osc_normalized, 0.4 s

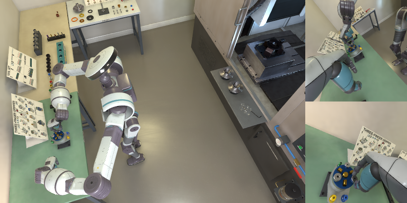R 534 -7 155, 0 1 -100, 94 -35 -1, 4, tips 12 40 153, 32 73 155, 9 55 87. L 542 327 194, 1 0 -100, -6 100 0, 19, tips 22 -31 153, 23 -85 155, 9 -55 93. Base. Camera -76 993 1805, -11 -52 -84, -96 28 -5

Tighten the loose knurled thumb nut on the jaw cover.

[0.000, 0.000, 0.000, 0.000, 0.000, 0.000, 1.00, 0.033, -0.003, -0.006, -0.028, 0.008, 0.000, 0.000, 0.000, 0.000, 0.000, 0.000, 0.000, 0.000, 0.000, 0.000, 0.68, 0.000, 0.000, 0.000, 0.000, 0.000, 0.000, 0.000, 0.000, 0.000, 0.000, 0.000, 0.000]
